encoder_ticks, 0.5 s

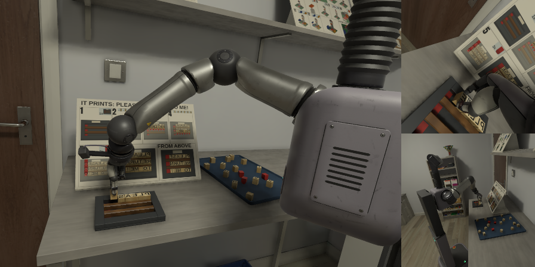R joints 114 -1 39 79 98 57 -68, 561 9 50, -11 9 -99, 78 -61 -14, 8, tips 12 24 104, 13 52 106, 6 38 52, -8 36 47. Torso joints 821. Base. Camera 74 439 379, 46 -86 -23, -86 -49 10
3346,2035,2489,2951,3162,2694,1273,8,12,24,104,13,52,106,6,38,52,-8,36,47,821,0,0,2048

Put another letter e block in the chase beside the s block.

3343,1996,2454,2968,3108,2686,1355,0,14,36,101,15,40,102,6,38,52,-8,35,47,821,0,0,2048
